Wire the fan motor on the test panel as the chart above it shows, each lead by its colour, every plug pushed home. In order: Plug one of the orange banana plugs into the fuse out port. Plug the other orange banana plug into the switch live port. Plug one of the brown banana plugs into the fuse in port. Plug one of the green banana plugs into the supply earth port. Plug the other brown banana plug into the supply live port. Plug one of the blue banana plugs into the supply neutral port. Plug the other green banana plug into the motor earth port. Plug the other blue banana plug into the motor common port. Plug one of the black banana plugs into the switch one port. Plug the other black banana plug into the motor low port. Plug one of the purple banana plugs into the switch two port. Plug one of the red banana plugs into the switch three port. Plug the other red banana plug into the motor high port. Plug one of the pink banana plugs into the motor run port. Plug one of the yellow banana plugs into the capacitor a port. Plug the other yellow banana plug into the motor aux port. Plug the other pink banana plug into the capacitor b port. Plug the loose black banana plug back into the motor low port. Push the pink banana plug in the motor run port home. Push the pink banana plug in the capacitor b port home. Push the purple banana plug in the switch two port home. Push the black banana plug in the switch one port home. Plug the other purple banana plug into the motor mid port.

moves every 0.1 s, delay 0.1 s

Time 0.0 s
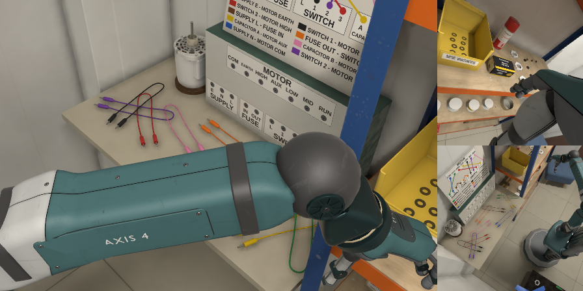C544 R551628327500600501600500507096t515488623i521606624m504606625e438602314

hold
Rm500498500
Ri498500500m500481499
Ri496500500m500456485
Ri495500500m501445462
Rm502458456
Ri498500500m502482468
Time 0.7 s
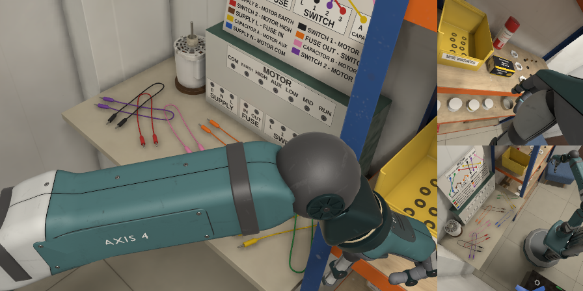C544 R551628327500600501600500507074t515488623i516605624m505548592e438602314

Rm501496487
Rm500499494
Rt500501500i499499500m500500496
R498506503502502501500t500511501i499489501
R494515507504505502500t500514501m500500498
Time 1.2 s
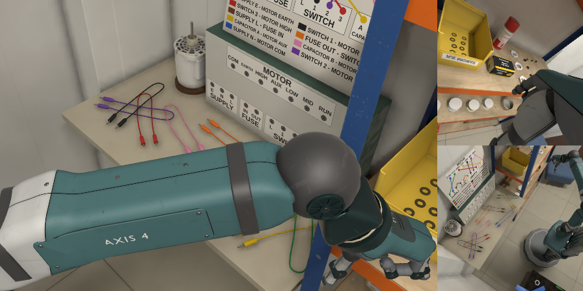C544 R550628328499600502600500506067t515491624i515601625m506544575e438602314

R490527513508509503500t500514499i500486496
R486537518511513504500t500511493i500487489
R483546522514516505500t500513485i501486483
R482550524515518505500t500511485i501489487
R481553524515519506500t501511489i502490493
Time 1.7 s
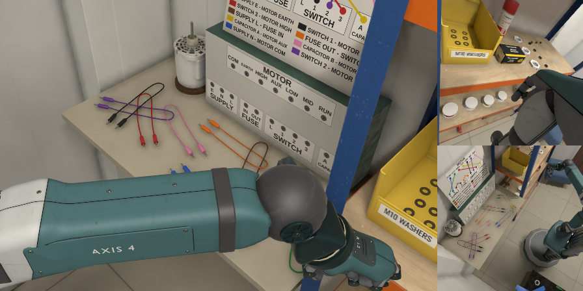C544 R543648338495597523598509484032t516514612i516578609m506544574e429601314

R481554523515520506500t500506496i500499499
R481555522515520506500t501509497i501493498m500500498
R480554521515521506500t500504499i500496500m501500500
R480555520515521507500t501502499m500500501
R480556518514521508500t501500500m500500501
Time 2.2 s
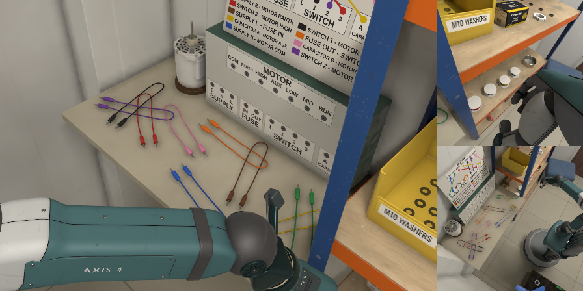C544 R532679350498585552582531452019t517523606i517570608m506544574e425601313

R479556516513521509500
R478556514512521509500t500505498i501493497m500500498
R479551511510520508500t500501500i500501500m500499500
R481545508509518508500i500502500m500500501
R485536506506514507500m500500501
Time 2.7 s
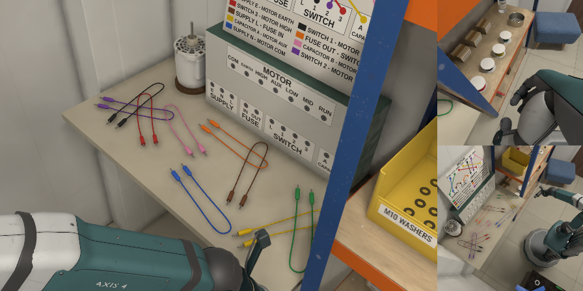C544 R522703356506575565558551436016t517525606i517569607m506543574e430601315

R489528504504510505500
R493517502503506503500
R496507501
hold
R500500500500500500500
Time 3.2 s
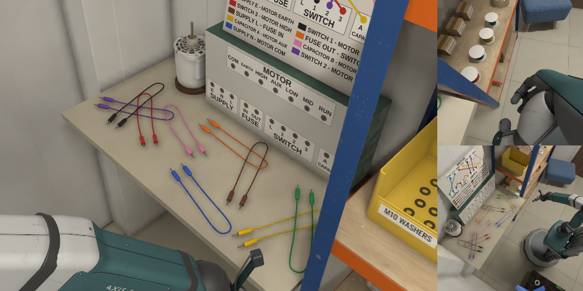C544 R519711358509573568549556433018t517524606i517570607m506543574e433602316

hold
R500498500
R500495500e500496500
R500491500e501490500
R501487500e502485501
R500482500e501482500
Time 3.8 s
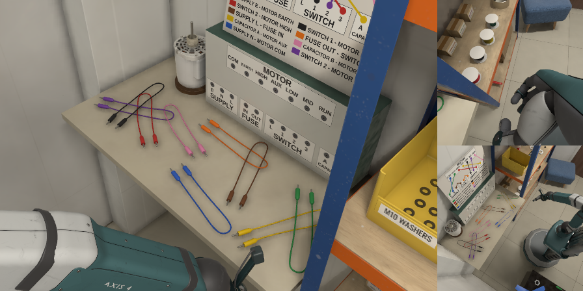C544 R519708358509573568549556433018t517524606i517570607m506543574e433598316

R500478500e499479500
R500474499e497478499
R500474500e497478499
R500475500e498478499
R500477500e500478500
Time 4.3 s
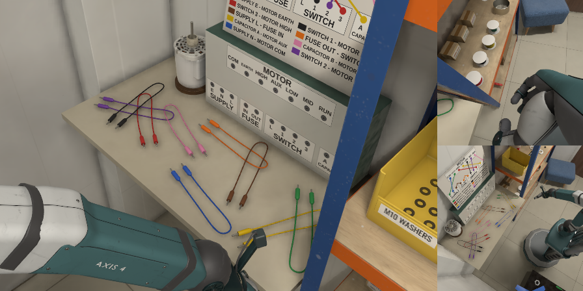C544 R519695358509573568549556433018t517524606i517570607m506543574e432587316

R500478500e501478500
R500478500e501478500
R500478500e500478500
R500477500e500478500
R500478500e501478500
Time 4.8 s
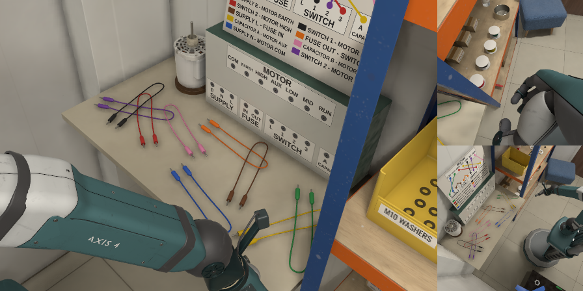C544 R519683358509573568549556433018t517524606i517570607m506543574e432576316

R500478500e501478500
R500479500e501478500
R500478500e500478500
R500477500e500478500
R500478500e501478500
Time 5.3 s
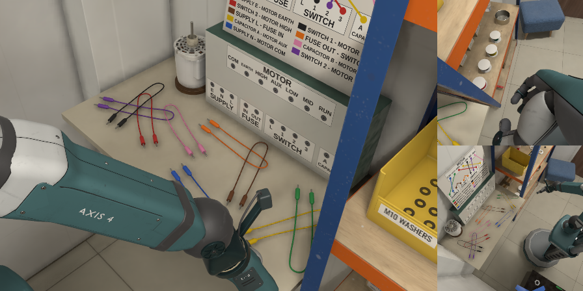C544 R519672358509573568549556433018t517524606i517570607m506543574e432564316

R500478500e501478500
R500478500e501478500
R500478500e501478500
R500477500e500478500
R500478500e501478500
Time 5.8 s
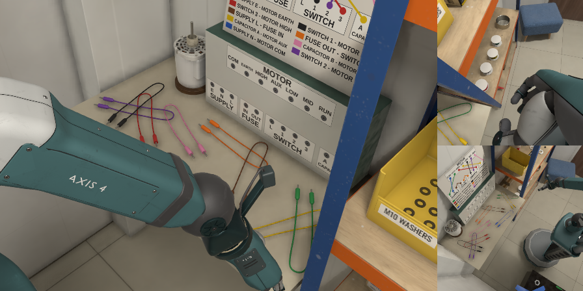C544 R519660358509573568549556433018t517524606i517570607m506543574e432552316

R500477500e500478500
R500478500e501478500
R500478500e500478500
R500479500e501478500
R500480500e502478501
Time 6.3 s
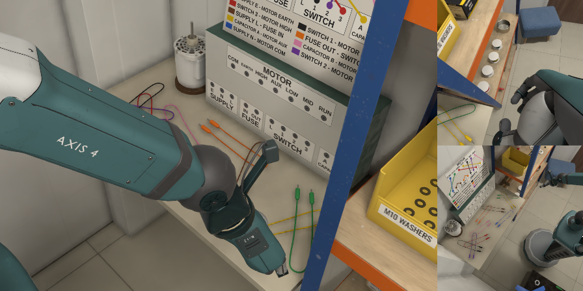C544 R519648358509573568549556433018t517524606i517570607m506543574e432541316

R500483500e505478502
R500488500e504483502
R500493500e502491501
hold
R500498500
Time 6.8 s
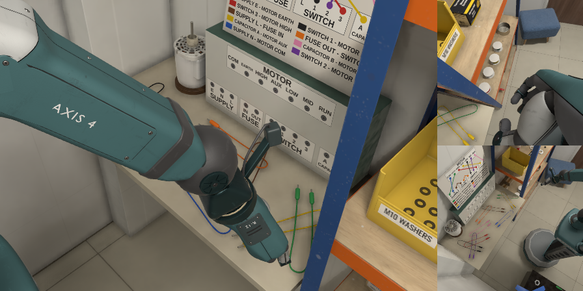C544 R519643358509573568549556433018t517524606i517570607m506543574e434534316

hold
hold
hold
B500500504
B500500513
B500500527
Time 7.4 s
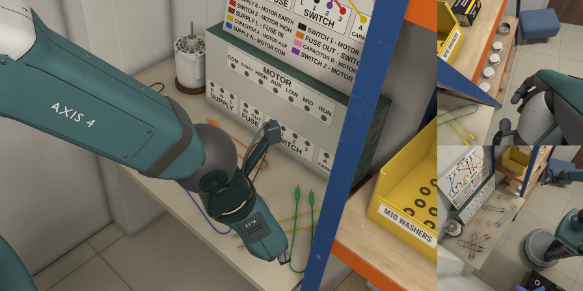C544 R518643359508573568550556434018t517524606i517570607m506543574e433534316

B500500541
R499499501 B500500553
B500500562
B500500570
R500500500 B500500575
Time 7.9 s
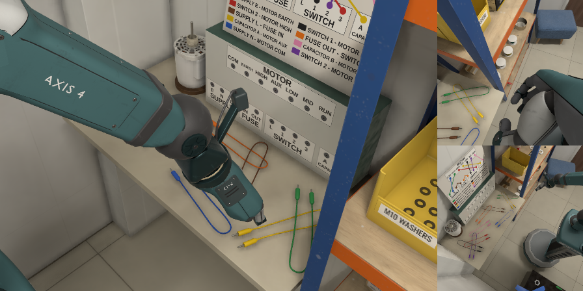C544 R506643378495573568561556445018t517524606i517570607m506543574e430534320

B500500579
B500500579
B500500577
B500500572
B500500565
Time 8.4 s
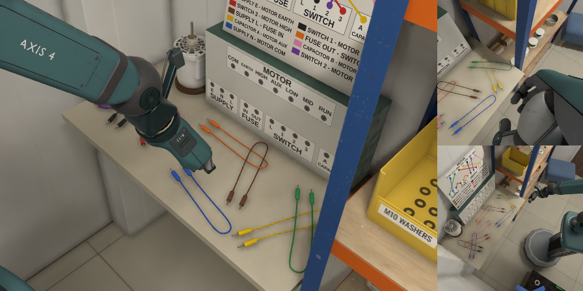C544 R482643401476573564574556464018t517524606i517570607m506543574e425534324

B500500555
B500500544
B500500532
B500500518
R501500500 B503500506
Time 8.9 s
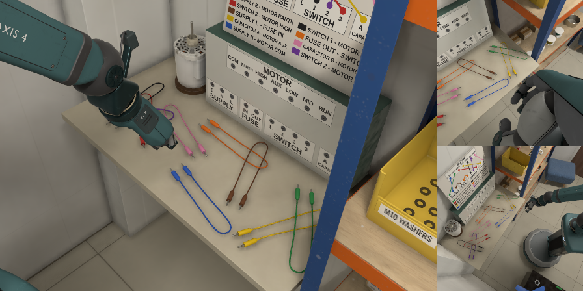C544 R467643410467573560579556475018t517524606i517570607m506543574e422534325

B514500500
B529500499
B544500499
B554500499
B558500500
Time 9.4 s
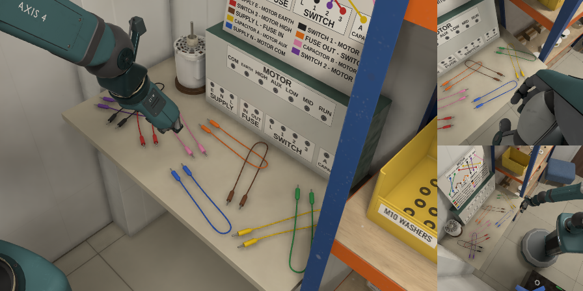C544 R471643425467573560579556475018t517524606i517570607m506543574e427534341

B555500500
B548500500
B535500500
B518500500
hold
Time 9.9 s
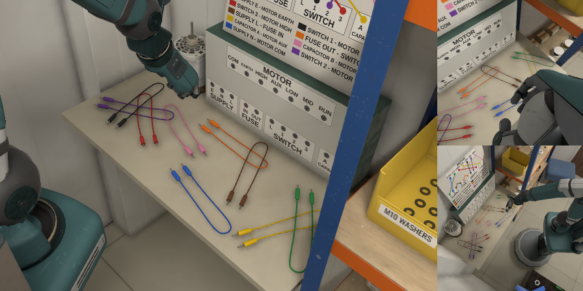C544 R477643447467573560579556475018t517524606i517570607m506543574e433534362

hold
hold
hold
hold
hold
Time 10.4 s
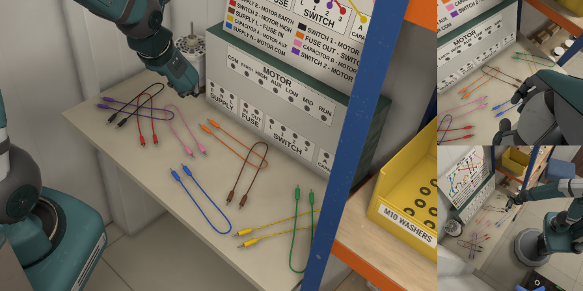C544 R477643446467573560579556475018t517524606i517570607m506543574e433534361

hold
hold
R502509505501497498500t500502500i500498500
R504519511502494495500
R508532519503489492500t500508498i501493498m500500497
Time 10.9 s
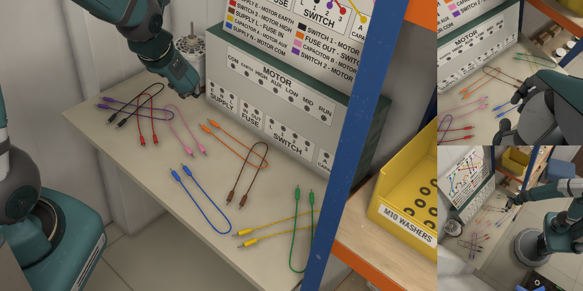C544 R478647448467573560581554479016t517525606i517569607m506543574e435534365

R511543527504486489500t500503499i500497499m500500499
R512552532505483486500t500508497i501492497m500500498
R513558534506482484500t500498501i500499501m500500501
R514560534506482483500t501504499i501495499m500500499
R514559535505482482500t500495502i499504502m500500502
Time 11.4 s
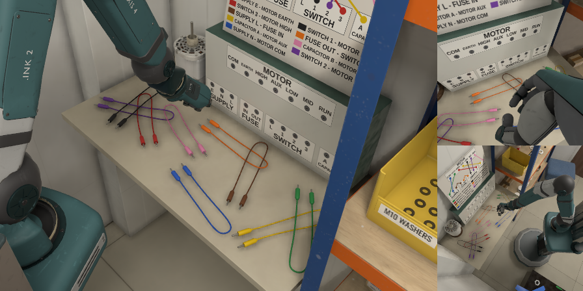C544 R484673464467576556594533509007t517531605i518563606m506543573e452547394

R514559535505483481500
R514559535505484481500
R514559534504486483500
R513556533503489486500
R512549529503493491500
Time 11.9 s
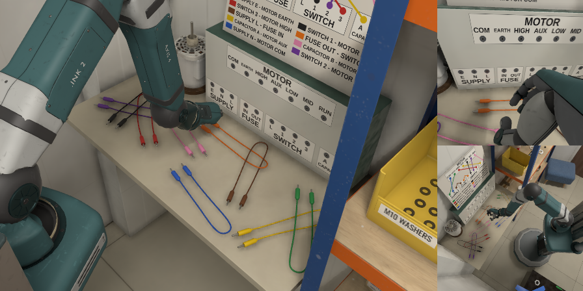C544 R490703482476581553593504536013t517527606i517566607m506543574e465577419

R510541525
R508530518501499499500
R506521513
R504511507
hold
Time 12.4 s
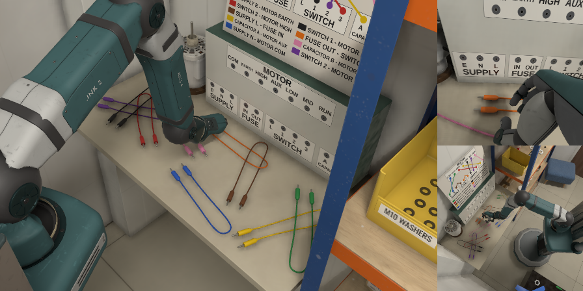C544 R493718491477581554592500539013t517527606i517566607m506543574e467593426

hold
hold
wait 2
R501502507498496496500t500502500i500499500
R502504515496491492500t500504499i500496499m500500498
R502507525494486487500t500502500i500499500m500501500
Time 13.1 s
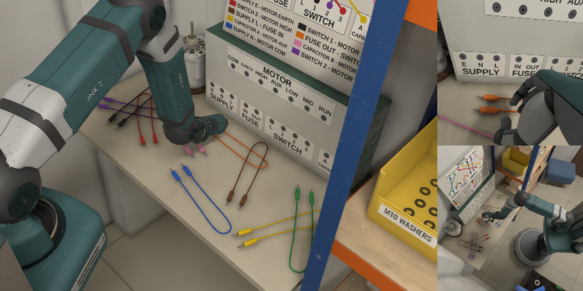C544 R494718493478583552590498543012t517528606i517566607m506543574e467595426

R501511529493483485500t501504499i501496499m500500498
R501516523494487488500t500499501i500501501m500500501
R501520513496492493500
R501519506
R500514501500499499500t500499500
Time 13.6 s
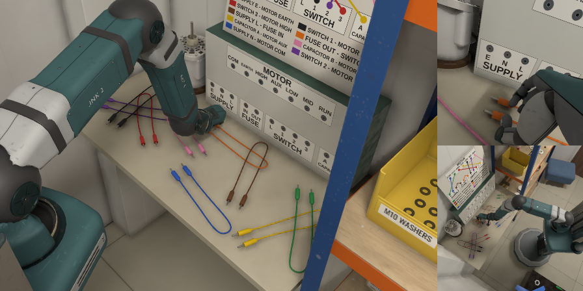C544 R495726503485591539578487561010t517529607i518565608m506543574e466605429

R497507498499501502500
R494503495497502505500
R493504495495503508500
R494505496494504508500
R497505498495503506500i499500500
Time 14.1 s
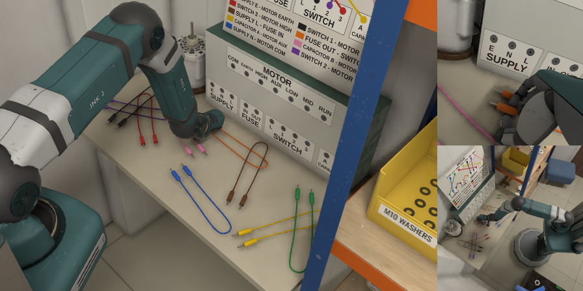C544 R492729501479591535581496559010t517529607i518565607m506543574e465604430

R499504501
hold
R499501500
hold
hold
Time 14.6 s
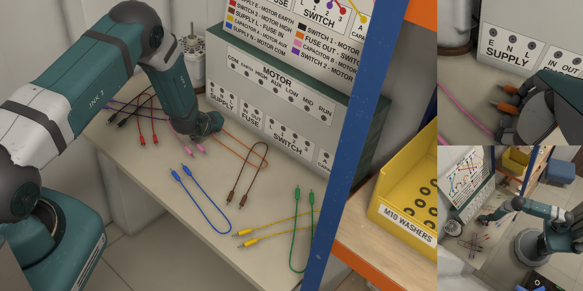C544 R492730501477591533581499558010t518529606i517565608m506543574e465604430

Rt500504500i501495500
hold
Ri501495500
Rt500503500i501495500
Ri500495500
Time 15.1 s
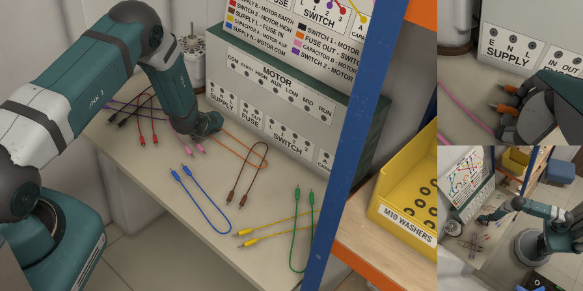C544 R492730501477591533581500558005t518532606i518560608m506543574e465604430

Rt500502500i500495500
Rt500499500i500499499
Rt500504498i501495497m500500498
Rt501509496i502491495m500500497
Rt501510495i502490495m500500497
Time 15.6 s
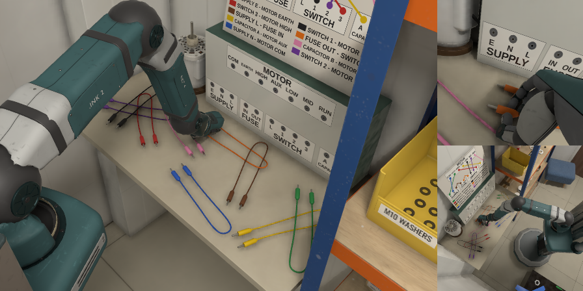C544 R492730501477591533581499558001t518534606i519556607m506543573e465604430

Rt500508497i501493497m500500497
Rt500505498i500495498m500500497
R500499500m500500497
R499496500500500501500m500500497
R499492501i501495498m500500497
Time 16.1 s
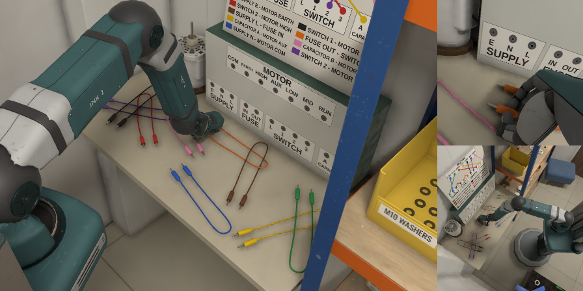C544 R492730501477591533581500558001t518534606i519556608m506544568e465604430

R499489501m500500497
R500488500m500500497
R500488500
R501489500
R500494500m500501499
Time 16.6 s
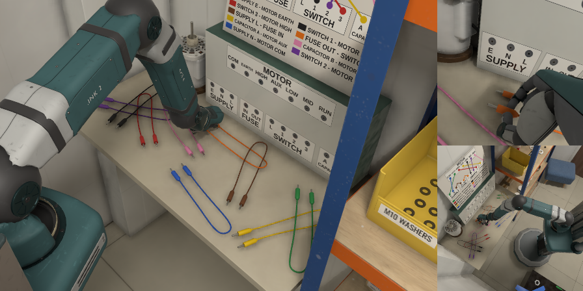C544 R492724501477591533582500558001t518534606i519556608m506544564e465599429

hold
hold
hold
R500491499t500506497i501494497
R501482499500501501500t500509496i501491495
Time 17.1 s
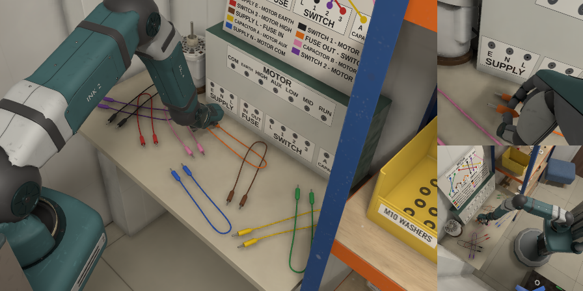C544 R491722501476591533582500558001t518534606i519556608m506545563e464597428

R506477496500509508500i502491495
R511478493501518515500
R515484491502525520500
R517492489501530523500
R518497488501531523500t501511495i500491495
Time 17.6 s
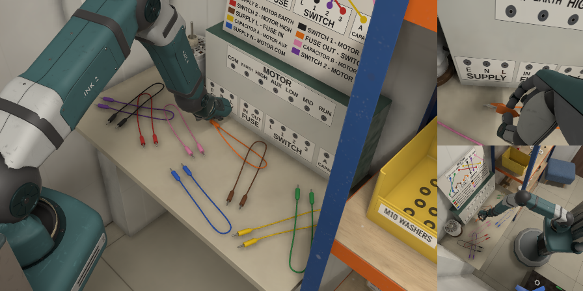C544 R497713498465581547594527523001t517534607i520555608m506545563e466589424

R518497488501532522500
R518497488501532521500t502512493i502489493
R518497489501533520500t502514492i503487492
R518497489501533519500t502516491i503486491
R518497489500533518500t502517490i503484490
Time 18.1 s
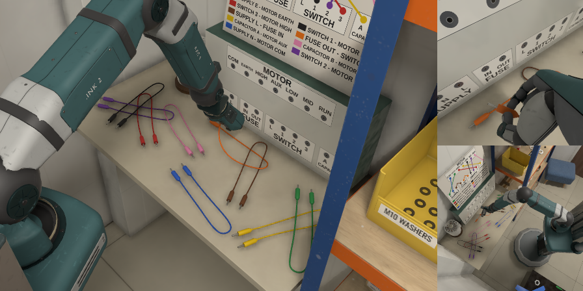C544 R507711493472568567575559471000t518535606i519555608m506545563e470587421

R518498490500533517500t502519488i504483488
R519498493499531515500
R520501498499525512500
R521502505499518508500
R518504508499510504500
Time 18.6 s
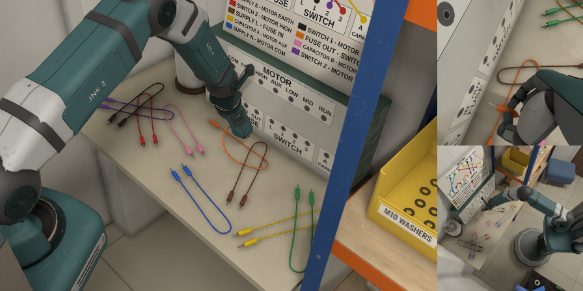C544 R517711493491566575542571443000t518535606i519555608m506545563e473590421

R513503509500504501500
R507502505
Rt502515491i503485491m500501499
Rt501511494i502489494m500501498
R500499500t501508495i502491495m500501499
